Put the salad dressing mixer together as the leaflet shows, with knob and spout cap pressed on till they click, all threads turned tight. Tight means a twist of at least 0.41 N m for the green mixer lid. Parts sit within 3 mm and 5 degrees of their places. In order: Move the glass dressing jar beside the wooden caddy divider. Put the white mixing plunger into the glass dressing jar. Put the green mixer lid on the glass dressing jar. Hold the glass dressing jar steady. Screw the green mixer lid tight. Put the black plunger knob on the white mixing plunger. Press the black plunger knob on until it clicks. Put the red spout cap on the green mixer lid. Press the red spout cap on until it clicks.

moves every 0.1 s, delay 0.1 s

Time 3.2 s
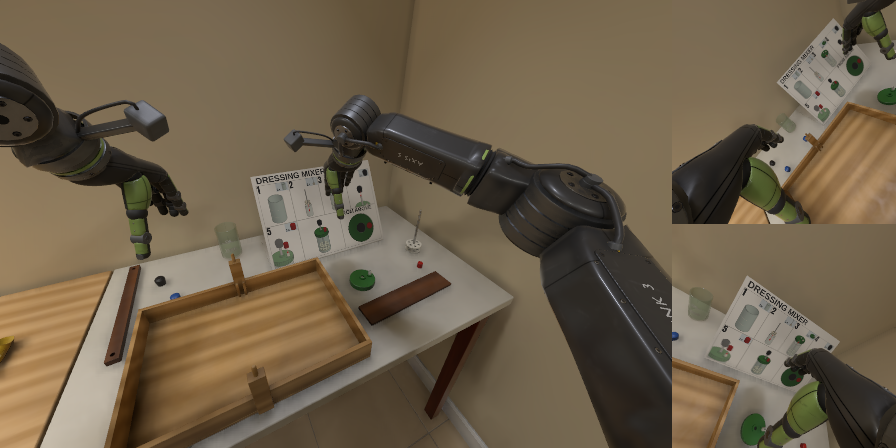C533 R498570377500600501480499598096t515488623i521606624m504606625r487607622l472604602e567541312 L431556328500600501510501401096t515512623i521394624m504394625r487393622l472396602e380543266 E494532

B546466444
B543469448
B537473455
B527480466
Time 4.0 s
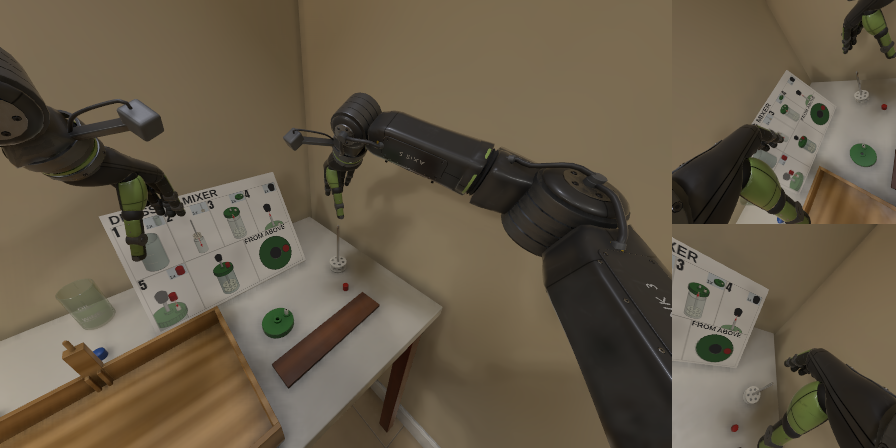C534 R497571375499600500480500598096t515488623i521606624m504606625r487607622l472604602e564540308 L429556326499600500510500401096t515512623i521394624m504394625r487393622l472396602e376542261 E494532

hold
hold
hold
hold
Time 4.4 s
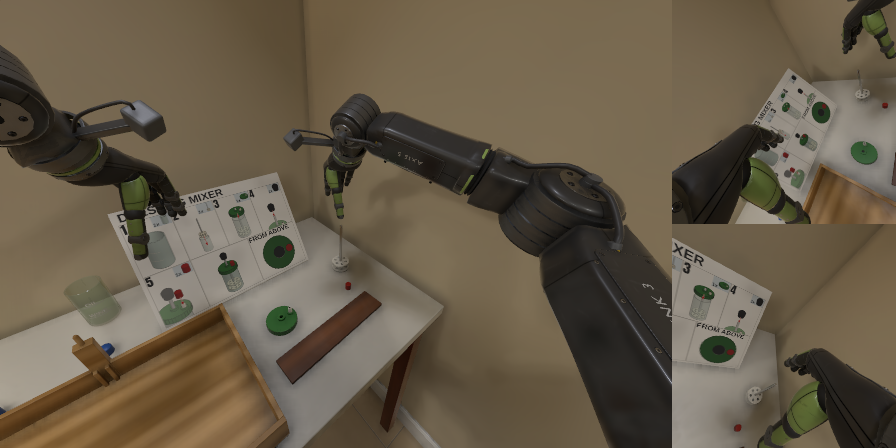C533 R497571377500600500480500598096t515488623i521606624m504606625r487607622l472604602e565540310 L430556328500600500510500401096t515512623i521394624m504394625r487393622l472396602e378543263 E494532

hold
hold
hold
E505501
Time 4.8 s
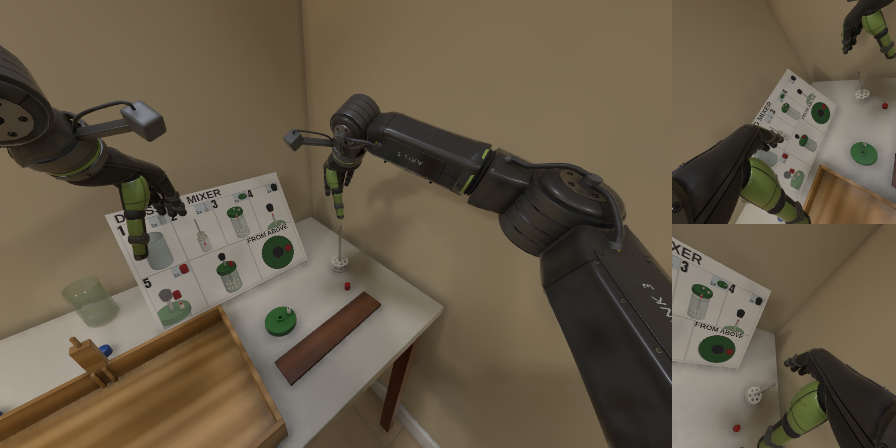C533 R497571377500600500480500598096t515488623i521606624m504606625r487607622l472604602e564540310 L430556327499600500510500401096t515512623i521394624m504394625r487393622l472396602e377543263 E494532

E527507
E558515
E589523
E605527
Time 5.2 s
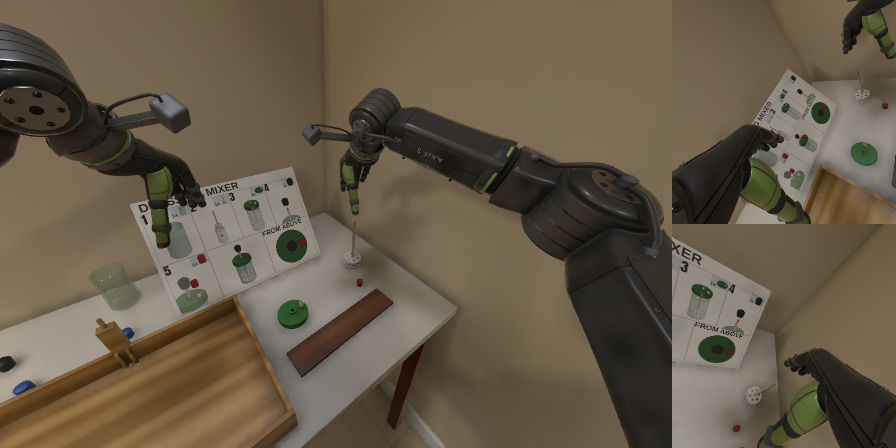C535 R512570376500600500489500599096t515488623i521606624m504606625r487607622l472604602e572540303 L440555334499600500501500400096t515512623i521394624m504394625r487393622l472396602e382542274 E499534

E602526
E580520
hold
hold
